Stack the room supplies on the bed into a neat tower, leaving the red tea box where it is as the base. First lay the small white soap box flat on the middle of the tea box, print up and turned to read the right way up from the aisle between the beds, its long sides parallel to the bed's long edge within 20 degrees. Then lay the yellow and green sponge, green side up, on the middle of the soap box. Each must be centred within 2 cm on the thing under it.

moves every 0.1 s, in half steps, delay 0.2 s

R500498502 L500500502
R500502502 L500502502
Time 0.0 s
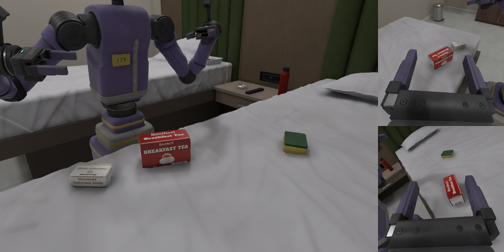C524 R435521381599507516513525404068e367544419 L507512461464507407408513537068e497556514

R500512502e505516497 L500512502e502512500
R500526502e509532495 L500526502e504526501
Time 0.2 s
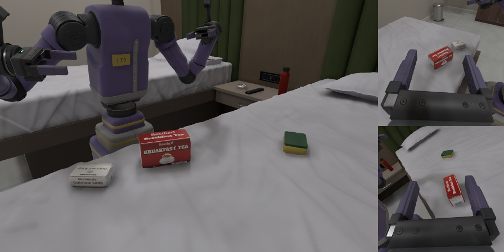C524 R435521381599507516513525404068e367544419 L508512461464507407408513537068e497556514

R500536500e509544495 L500536500e504536501
R500546500500500500500e508548499 L500544500500500500500e498542498
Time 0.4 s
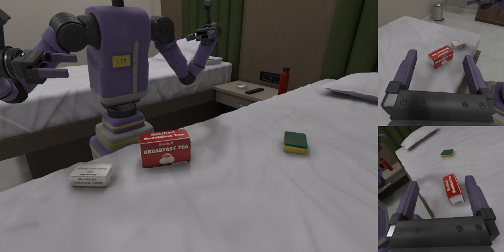C524 R435522381599507516513525404068e368546419 L508513461464507407408513537068e497557514

R500550502e510548502 L500550502e492546497
R498544502e508546499 L498546502e496544497
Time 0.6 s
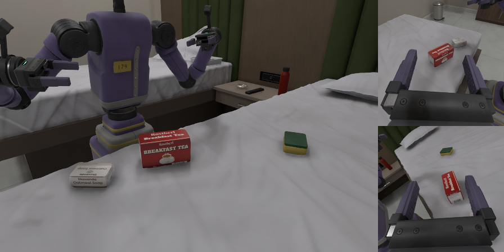C524 R435528381599507516513525404068e369551419 L508519461464507407408512537068e497561515

R498542502e507544497 L498544502e501542496
R500542502e507544497 L500542502e503542496
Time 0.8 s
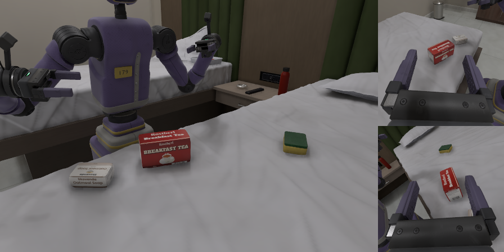C524 R435533381599507516513525404068e369556419 L508523461464507407408512537068e496566514

R500540502e507544497 L500540502e505540497
R500540502e507544497 L500540502e505540497
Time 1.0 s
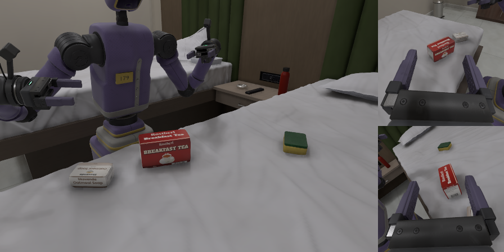C524 R435539381599507516513525404068e370561419 L508529461464507407408512537068e496571514

R500538502e505542497 L500538502e505540497
R500538502e505542497 L498538502e505540497
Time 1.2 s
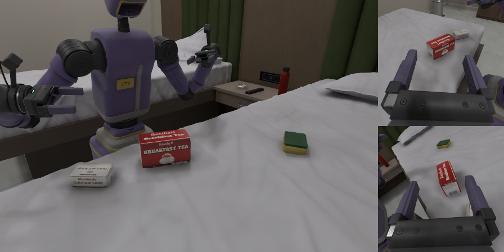C524 R435543381599507516513525404068e371567419 L508534461464508407408512537068e496576514

R500540502e507544497 L498540502e503542496
R500538502e507544497 L500540502e503542496
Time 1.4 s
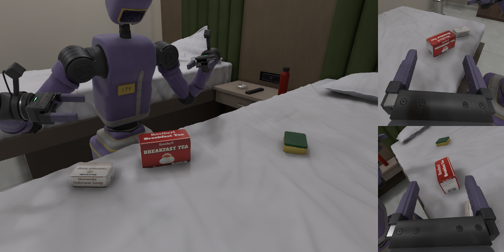C524 R435547381599507516513525404068e371571419 L508537461464508407408512537068e496581513

R498536502e507544497 L500538502e503540496
R497536504e509544497 L497538504e503540494
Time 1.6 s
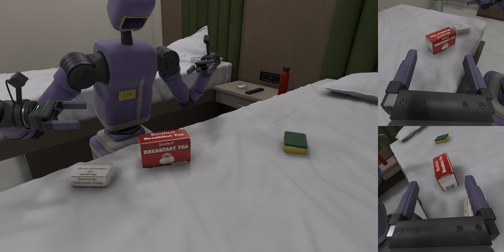C524 R435553381599507516513525404068e372576419 L508543461464507407408512537068e496585513

R499534504e507542495 L497534504e507540495
R500526502e506540491 L500524502e516534499
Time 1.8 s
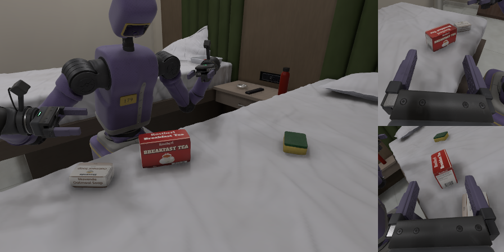C524 R435557381599507516513525404068e373581419 L508548461464508407408512537068e496590513

R498512502e506526491 L498512502e512522498
hold
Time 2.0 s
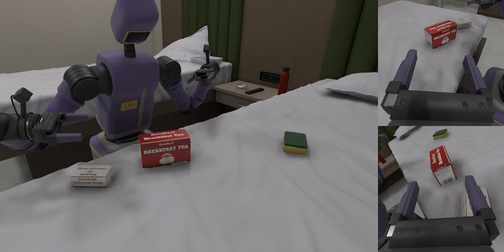C524 R435561381599507516513525404068e373586419 L508551461464508407408512537068e497594512

R499500504 L497500504
hold
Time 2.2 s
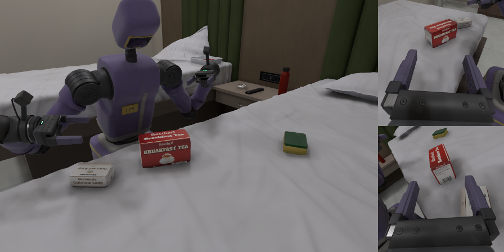C524 R435561381599507516513525404068e374589418 L508552461464507407408513536068e498597512

hold
hold
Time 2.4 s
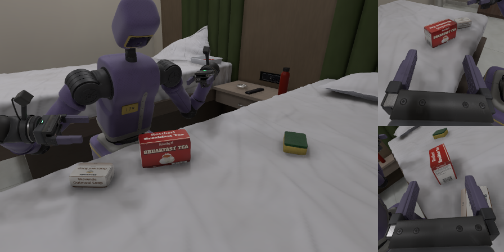C524 R435561382599507516513525404068e374589418 L507552461464507407408513537068e498597512

R500502498497500504500
R503504494494500509500
R503508492493502517500
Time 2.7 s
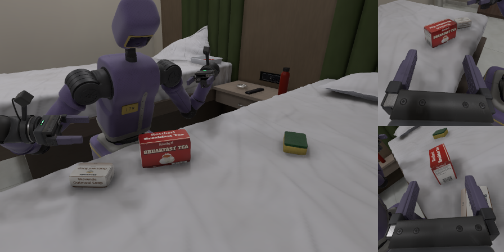C524 R435561382599507516513525404068e374589418 L507552461464507407408512537068e498597512

R506512491490502525500
R506514489487502530500
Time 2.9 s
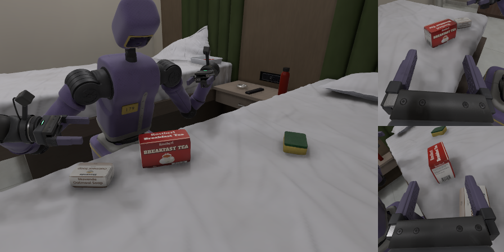C524 R435562381598511516513524404068e374589417 L507552461464507407408512537068e498597512

R506514487486502532500
R506514487488502535500
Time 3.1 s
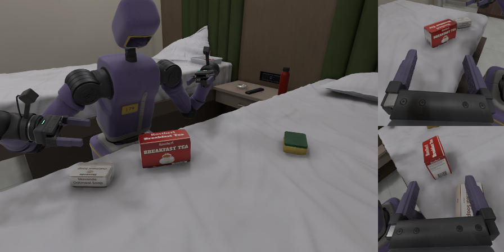C524 R436563380597520514510521403068e372586415 L507552461464507407408512537068e498597512

R504514487488504535500
R504516487486504534500
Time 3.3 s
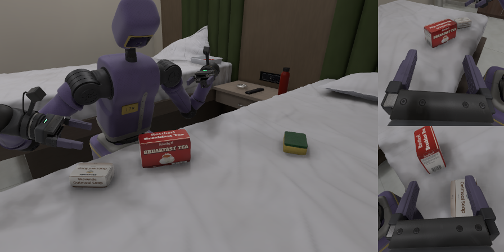C524 R437565378594533512507517402068e370582412 L507552461464507407408512537068e498597512

R504516487488502535500
R504516488488502535500
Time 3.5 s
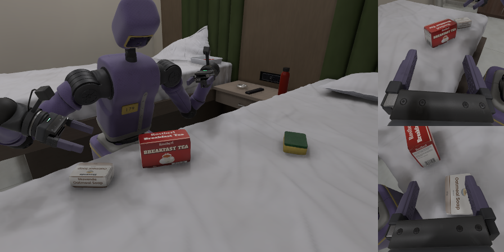C524 R437567376588546510504514401068e369578409 L507552461464507407408512537068e498597512

R502516488488502535500
R499516492490502533500
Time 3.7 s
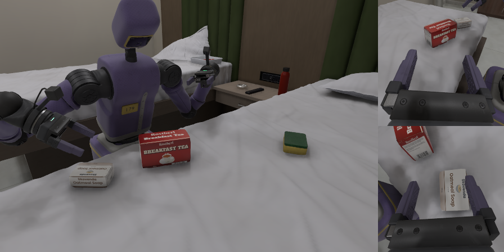C524 R438569375581558507502509400068e368573405 L507552461464507407408512537068e498597512

R499514494491502529500
R501510496493502519500
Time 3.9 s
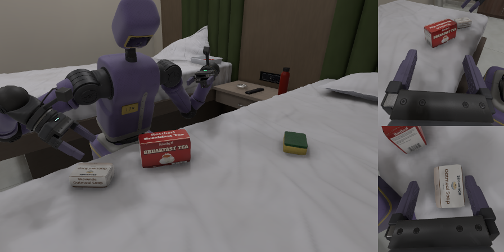C524 R439571373573568503500505400068e367568402 L507552461464507407408512537068e498597512

R500508500496502512500
R500504502499500506500
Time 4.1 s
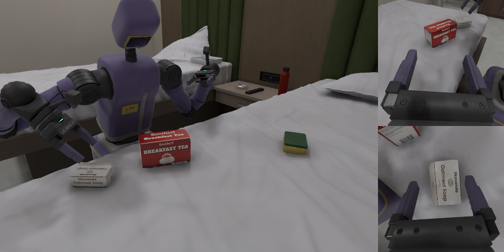C524 R439573372565576500499501400068e368564399 L507552461464507407408512537068e498597512

hold
hold
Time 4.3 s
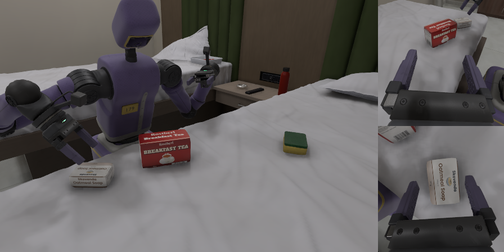C524 R439574372561579499498500400068e368563399 L507552461464507407408512537068e498597512

hold
hold
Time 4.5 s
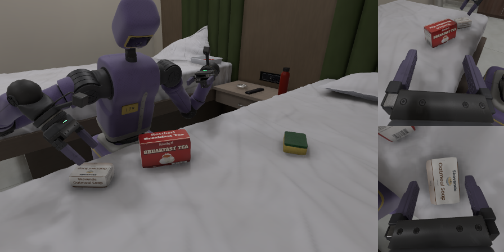C524 R439574372560580499498500400068e368562398 L507552461464507407408512537068e498597512

hold
R497498504
hold
R500498502
hold
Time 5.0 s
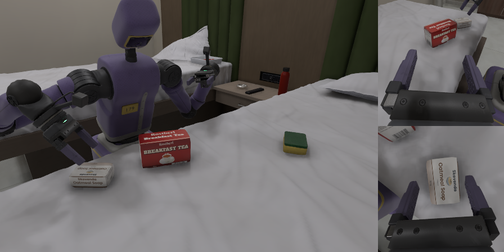C524 R439574372560580499498500400068e368563398 L507552461464507407408512537068e498597512

hold
R500510502
R502524502
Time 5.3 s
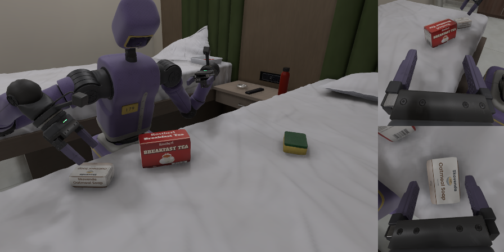C524 R439574372560580499498500400068e368562398 L507552461464507407408512537068e498597512

R504540501500502500500
R504552499
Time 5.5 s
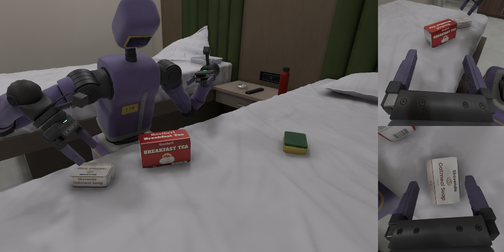C524 R439575372560580499498500400068e368563399 L507552461464507407408512537068e498597512

R504550501
R504540503
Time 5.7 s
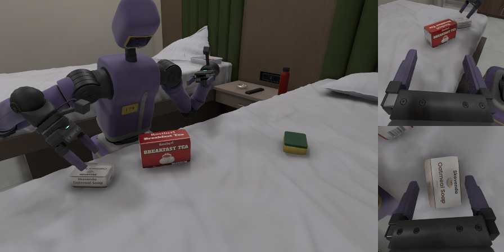C524 R439579372560580499498500400068e367564400 L507552461464507407408512537068e498597512

R502530502
R502522500
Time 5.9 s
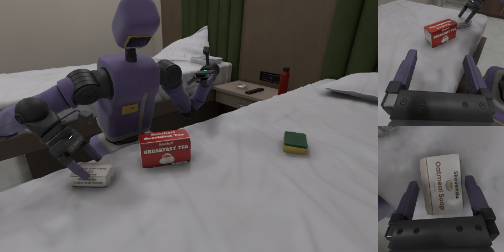C524 R440585372560580499498500400068e367566401 L507552461464507407408512537068e498597512

R500512502
R500502502
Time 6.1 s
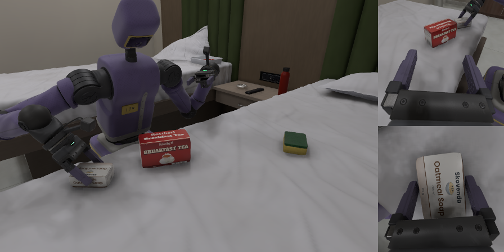C524 R440589372560580499498500400068e367567402 L507552461464507407408512537068e498597512

hold
R500498502500500500488
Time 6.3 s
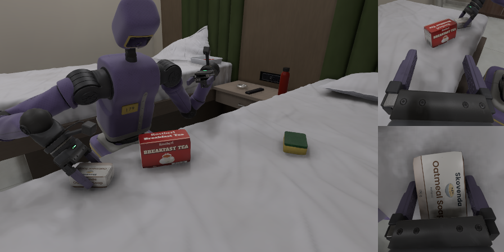C524 R441591372560580499498500400068e367568403 L507552461464507407408512537068e498597512

R498498502
hold
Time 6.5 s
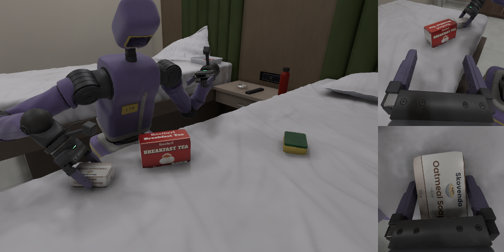C524 R441591372560580498498500400068e367567402 L507552461464507407408512537068e498597512

hold
hold
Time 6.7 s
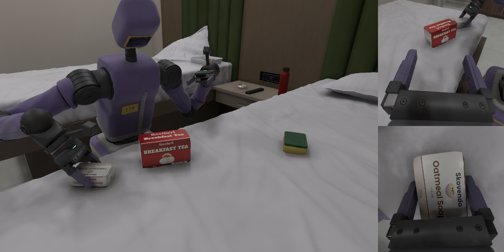C524 R441591372560580499498500400061e367568402 L507552461464507407408512537068e498597512

hold
R500498502500500500490
hold
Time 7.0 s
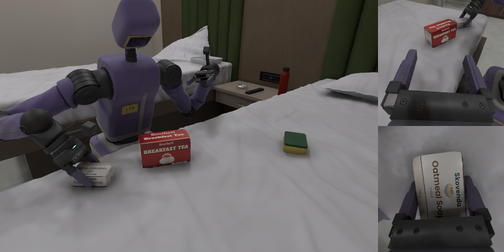C524 R441591372560580499498500400061e367568402 L507552461464507407408512537068e498597512

hold
R500492502
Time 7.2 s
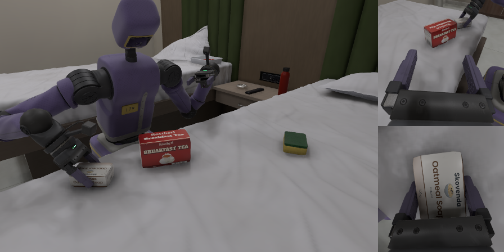C524 R441591372560580499498500400060e367568402 L507552461464507407408512537068e498597512

R500482502
R501472504500496500500
R505466505500494500500
